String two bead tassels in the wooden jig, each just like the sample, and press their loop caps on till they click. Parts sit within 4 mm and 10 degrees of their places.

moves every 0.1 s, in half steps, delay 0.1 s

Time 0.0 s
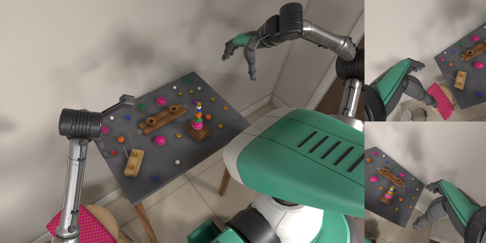C554 R541630400499600500439499579096t515488623i521606624m504606625r487607622l472604602e629626396 L440642340501600499562499421096t515512623i521394624m504394625r487393622l472396602e450642253

hold
R501492498e496502505 L501492498
R504476495502500501500e486498511 L503476497502500501500e497498512
R505458494e483486512 L504456495e496488518
R504444495502500501500e483472508 L504444495e499476522
R502440496e481464502 L504438495e503466521
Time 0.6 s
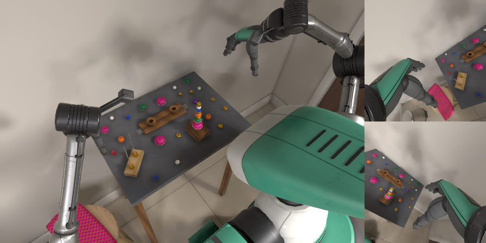C554 R541624399498600501439498579096t515488623i521606624m504606625r487607622l472604602e626625398 L440635340500600500561500421096t515512623i521394624m504394625r487393622l472396602e449641255

R501450498e487466500 L501450498e503468517
R499458502e492466498 L499458502e506468511
R498460504e495464496 L498460504e507466510
R499460502e495466496 L499460502e508470512
R499464502e495468498 L499464502e507474514
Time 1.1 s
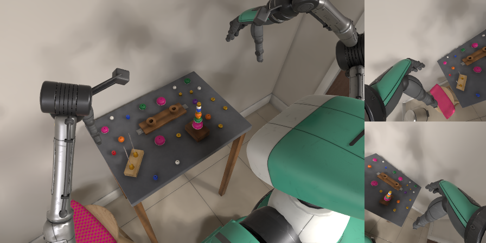C554 R541611399499600501438498579096t515488623i521606624m504606625r487607622l472604602e623616398 L441622340500600500562500421096t515512623i521394624m504394625r487393622l472396602e451632259

R497472503498500499500e497470497 L497472503e508478510
R496490505e496488500 L496490505498500499500e505496513
Re495502502 L497502503e501506512
R498506504 Le499510513
hold
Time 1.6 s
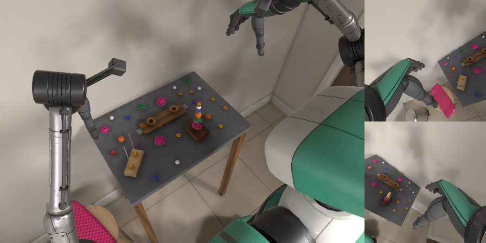C554 R541607400499600500438499579096t515488623i521606624m504606625r487607622l472604602e622612398 L440619340501600499562499421096t515512623i521394624m504394625r487393622l472396602e452630262

hold
hold
B503498499
B511495496
B520491493
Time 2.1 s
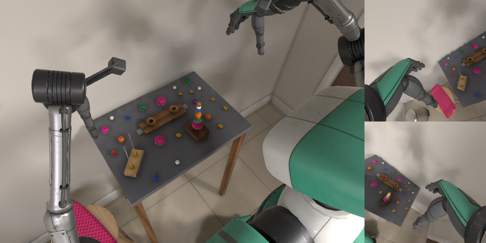C554 R541607400499600501439499579096t515488623i521606624m504606625r487607622l472604602e622611398 L440618341501600500561499421096t515512623i521394624m504394625r487393622l472396602e452630263

B525489492
B525489492
B519491494
B509495497
L503494488
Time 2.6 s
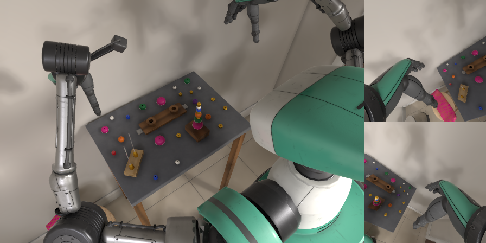C554 R541608415499600500441500580096t515488623i521606624m504606625r487607622l472604602e622612409 L439619358501600499559498420096t515512623i521394624m504394625r487393622l472396602e448630279

hold
hold
hold
hold
hold
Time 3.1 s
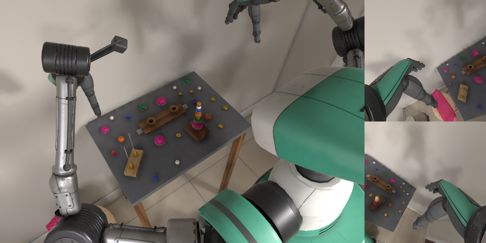C554 R541607414499600500441499581096t515488623i521606624m504606625r487607622l472604602e622611409 L439618357501600499559499420096t515512623i521394624m504394625r487393622l472396602e448630279

hold
hold
hold
hold
hold
